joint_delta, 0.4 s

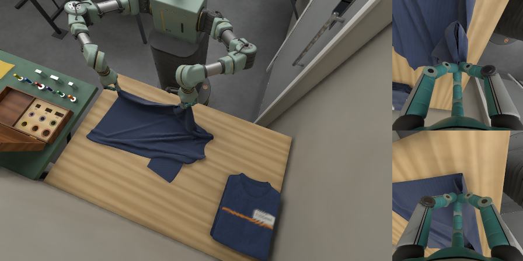R joints 106 33 -103 89 -110 104 66, 547 -185 913, 1 0 -100, -71 71 -1, 0, tips 0 -10 145, 6 4 143, -5 3 143. L joints 116 41 -103 89 -109 115 -127, 524 253 995, 0 0 -100, -71 -70 0, 0, tips 0 11 145, 6 -4 143, -5 -4 143. Torso joints 256. Base. Camera 922 414 1822, -32 -8 -94, -36 93 4

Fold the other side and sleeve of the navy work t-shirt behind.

R507543509603494502561500t500506496i493495496m507496495 L534600505654501518549501t500493497i494504497m506504497 B500500500
